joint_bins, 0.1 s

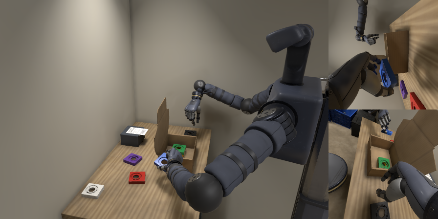R joints 40 37 -22 86 84 -99 -51, 513 -242 981, -16 3 -99, 17 99 0, 13, tips 15 27 124, 15 66 125, 6 43 74, -10 40 66, -21 39 60. L joints 57 69 -95 115 44 11 -44, 494 158 953, 82 -29 -50, 21 95 -22, 48, tips 15 -4 125, 15 -89 126, 6 -45 62, -10 -42 56, -22 -41 51. Torso joints 761. Base. Camera 31 1006 1618, 45 -81 -39, -87 -48 0

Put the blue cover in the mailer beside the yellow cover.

128 128 128 128 128 128 128 32 128 128 128 128 128 128 128 128 128 128 128 128 128 128 128 110 122 151 132 132 114 115 87 128 128 128 128 128 128 128 128 128 128 128 128 128 128 128 128 128 128 128
